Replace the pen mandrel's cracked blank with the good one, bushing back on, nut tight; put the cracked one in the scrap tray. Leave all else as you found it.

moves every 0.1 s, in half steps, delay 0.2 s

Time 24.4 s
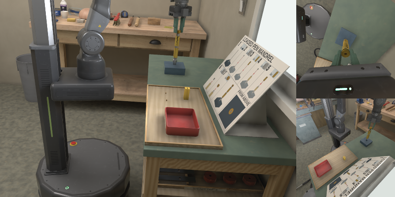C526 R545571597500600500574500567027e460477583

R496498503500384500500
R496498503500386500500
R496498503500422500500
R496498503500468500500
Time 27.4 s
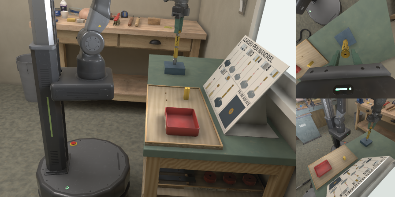C526 R545570597500600500563500578038e460477583

R498500498500614498500
R500500498500614498500
R498498500500612500500
R498498500500612500500
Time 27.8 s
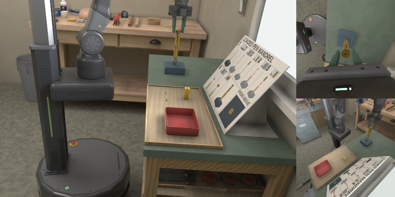C526 R545571597500600500600500505038e460477583

R498500500500614500500
R500500498500614500500
R500500498500614500500
R498498500500614498500
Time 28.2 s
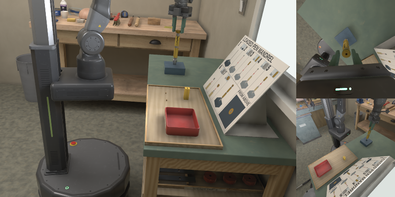C526 R545570597500600500563500422038e461477583

R498498500500612498500
R498498498502612500500
R500500498502614500500
R498500500500614500500
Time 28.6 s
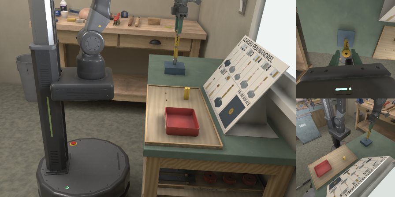C526 R545570597500600500485500401038e460477583

R498500500500614500500
R498498500500614500500
R498498498500614500500
R498498498500612498500
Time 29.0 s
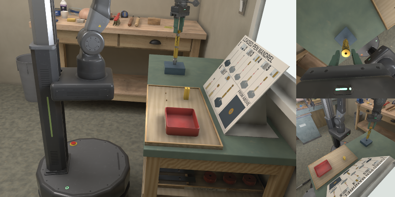C526 R545570597500600500416500445038e460477583

R500500498500612498500
R500500500500614500500
R498500500500614500500
R498498500500614498500
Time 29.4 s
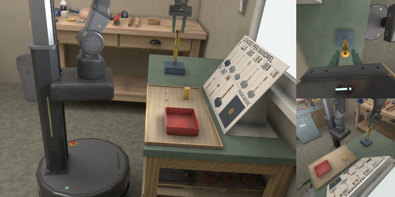C526 R545571597500600500403500525038e461477583

R498498500500612498500
R498498498500592500500
R498500498500550500500
hold
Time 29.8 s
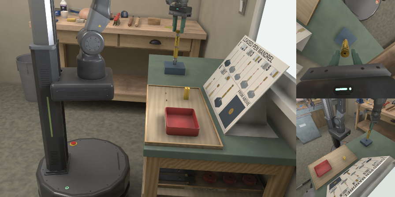C526 R545570597500600500440500580038e460477583

hold
R500498500500498500484
hold
hold
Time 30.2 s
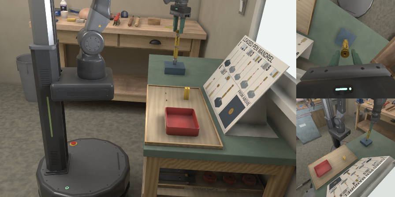C526 R545570597500600499445500584038e460477583

hold
hold
R496500503502500500492
R496500503502480500500
R496500503500436500500
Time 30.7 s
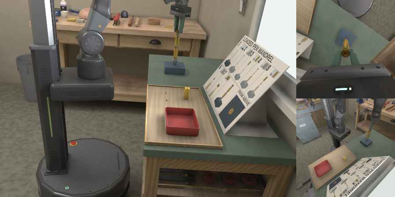C526 R545570597500600500445500583027e460477583

R496498503500400500500
R496500503500386502500
R496500503500386502500
R496498503500386500500
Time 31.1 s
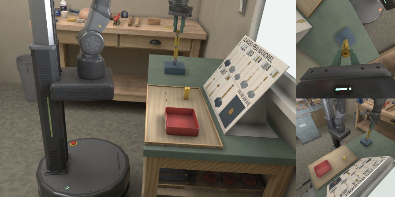C526 R545570597500600499407500537027e460477583

R496498503500384500500
R496498503500384502500
R496498503500384502500
R496498503500384502500
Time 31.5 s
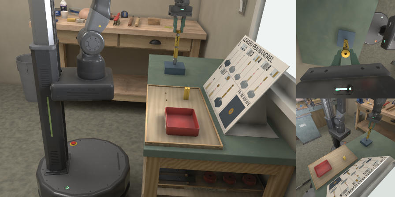C526 R545570597501600499410500456027e460477583

R496498503500386502500
R496498503500386502500
R496498503500384502500
R496498503500384502500
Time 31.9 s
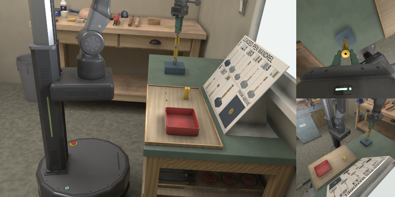C526 R545570597501600500483500401027e460477583

R496498503500384500500
R498498502500386500500
R496498503500386500500
R496498503500384500500
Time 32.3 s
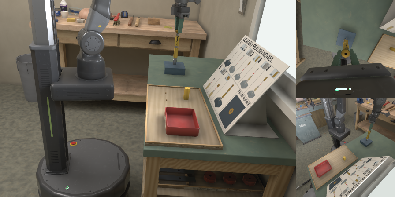C526 R545570597500600500561500421027e460477583

R496498503498384500500
R496498503498384500500
R496498503500386500500
R496498503500386500500
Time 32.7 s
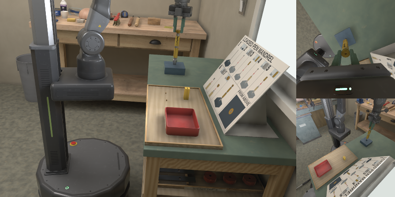C526 R545570597500600499598500483027e460477583

R496498503500384502500
R496498503500384502500
R496498503500384502500
R496498503500384502500
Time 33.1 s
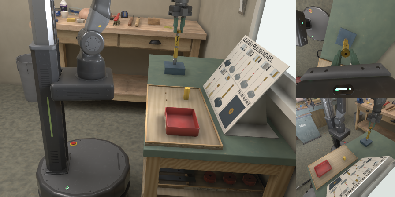C526 R545570597500600500572500569027e460477583

R496498503500386502500
R496498503500386500500
R496498503500406500500
R496498503500448502500
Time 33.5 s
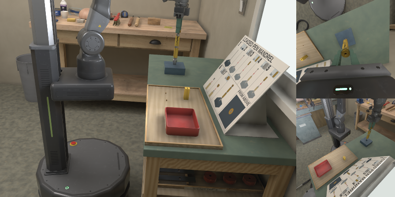C526 R545570597501600500508500600027e460477583

hold
hold
R498498500500500500500
hold
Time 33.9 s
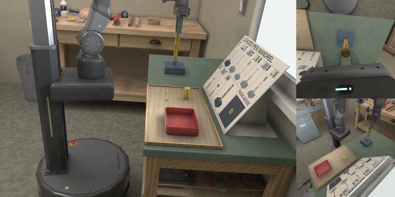C526 R545570597500600500485500599027e460477583

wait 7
R498498500500500500511
hold
hold
hold
hold
hold
R498500498500524500500
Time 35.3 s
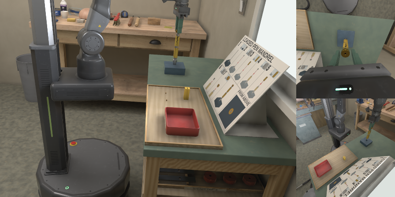C526 R545570597500600500485500599038e460477583

R498500500500566500500
R496500501500596500500
R498500500500604500500
R498498500500606498500
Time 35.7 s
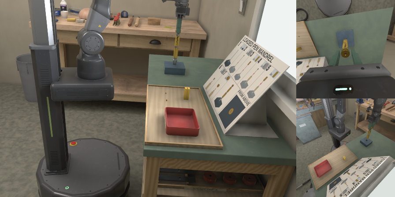C526 R545570597500600500535500594038e460477583

R498498500500608498500
R498498500500608500500
R500500498500606500500
R500500498500606500500
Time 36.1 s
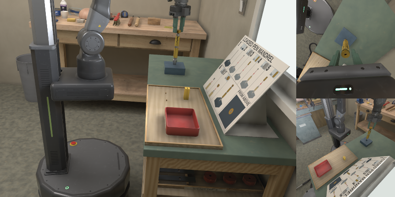C526 R545570597500600500591500541038e460477583

R498500500500608500500
R498498500500608500500
R498498500500606500500
R498498498500606500500
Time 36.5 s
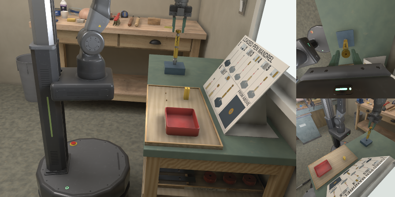C526 R545570597500600500593500464038e460477583

R498500498500608500500
R498500498500608498500
R500500500500608498500
R500498500500606500500
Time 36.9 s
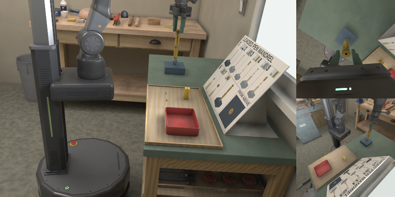C526 R545570597500600499540499409038e460477583

R498498500500606500500
R498498498500608500500
R498500498502608498500
R500500500502606498500
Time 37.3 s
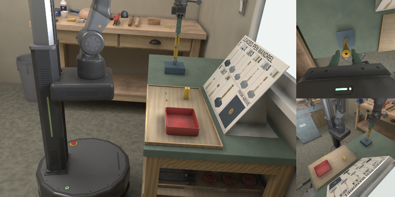C526 R545570597500600499473499404038e460477583

R498498500500606500500
R498498500500608500500
R498500498500608500500
R498500498500606500500
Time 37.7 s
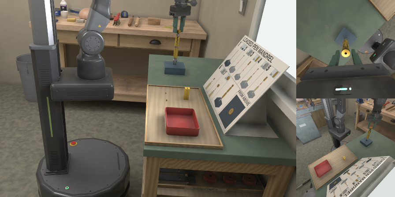C526 R545570597500600500408500460038e460477583

R500498500500606500500
R500498500500584498500
R498500500500542498500
hold
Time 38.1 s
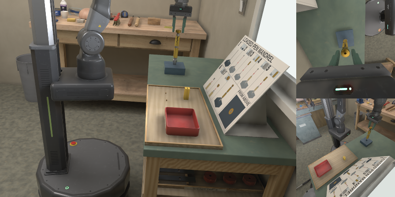C526 R545570597500600500402500522038e460477583

hold
R500498498500500500463
hold
hold
hold
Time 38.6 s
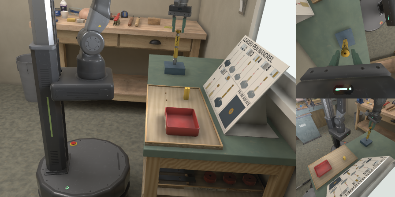C526 R545570597500600499404500527027e460477583

hold
hold
R496500499500476500500
R496500501500432500500
R496500501500402502500
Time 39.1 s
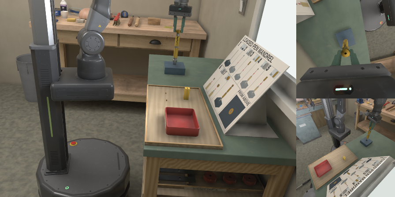C526 R545570597500600499401500514026e460477583

R496500501500392502500
R498500500500392502500
R498500500500392502500
R498500500500392500500
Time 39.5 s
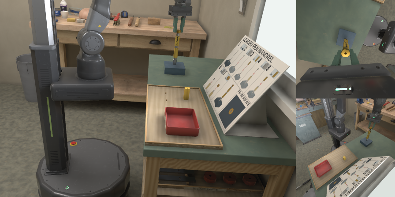C526 R545570597500600500414500448026e460477583

R498500500500390500500
R500500500500390502500
R500500502500392500500
R500500502500392500500
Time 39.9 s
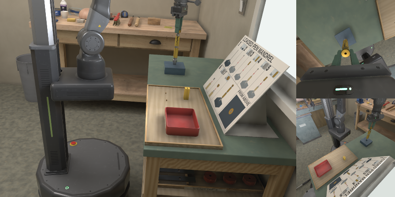C526 R545570597500600500488500401026e460477583

R500500502500392500500
R500498502500392500500
R499498504500390500500
R498498502500390500500
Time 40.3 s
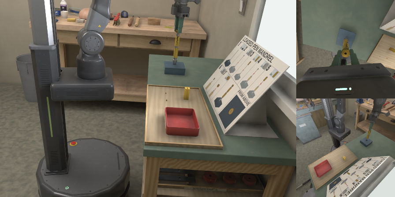C526 R545570597500600500554500416026e460477583

R499496504500392500500
R499496504500392500500
R499496504502392500500
R497496505502416500500
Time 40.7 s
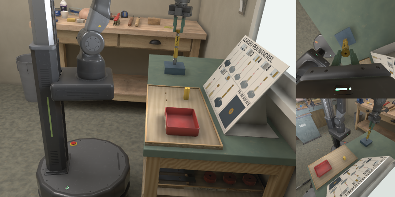C526 R545570597500600499600500490026e460477583

R497496505502458500500
R497496505
hold
hold
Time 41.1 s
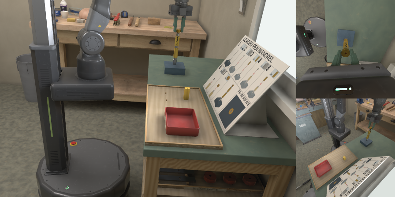C526 R545570597500600499598500519026e460477583

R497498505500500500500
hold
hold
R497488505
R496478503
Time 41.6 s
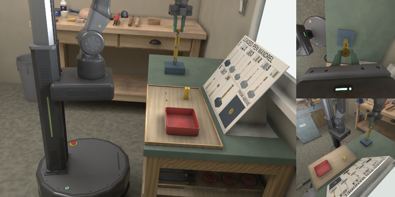C526 R545570597500600499598500519026e460477583

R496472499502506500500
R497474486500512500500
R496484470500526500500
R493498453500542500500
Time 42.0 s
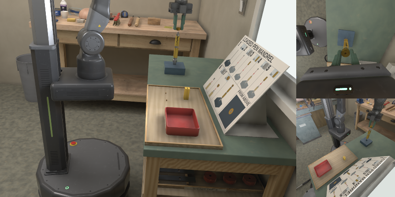C526 R545566597500600500599500517027e458477582

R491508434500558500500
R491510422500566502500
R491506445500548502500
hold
